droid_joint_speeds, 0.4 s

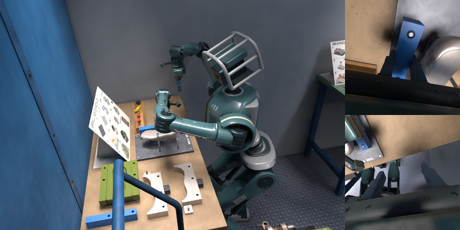R joints 140 63 -101 122 -53 106 -124, 302 -254 1048, 0 0 -100, 11 -99 0, 78. L joints 104 -3 -97 88 98 -84 -80, 396 -99 871, 10 2 -100, -18 98 0, 30. Torso joints 266. Base. Camera 222 1203 1818, 8 -83 -55, -100 -4 -8

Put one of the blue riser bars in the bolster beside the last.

[0.00, 0.00, 0.00, 0.00, 0.00, 0.00, 0.00, 0.29, -0.09, -0.02, -0.09, 0.01, -0.09, 0.10, 0.03, 1.00, 0.001, 0.000, 0.000, 0.000]
